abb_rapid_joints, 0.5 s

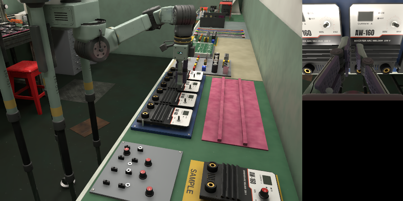R joints -63 102 73 124 71 97 118, 602 -5 891, 0 0 -100, -2 -100 0, 10. Torso joints 577. Base. Camera 735 -927 1264, -24 86 -45, 96 26 0
MoveAbsJ [-63.4,101.6,72.7,123.7,70.6,97.3,117.6], vmax, fine, tool0;
g_MoveTo 9.6;
Set_torso [576.8];
Set_base [0.0,0.0,0.0];

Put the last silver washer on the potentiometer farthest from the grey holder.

MoveAbsJ [-76.2,101.6,74.8,116.5,72.9,98.0,137.8], vmax, fine, tool0;
g_MoveTo 7.4;
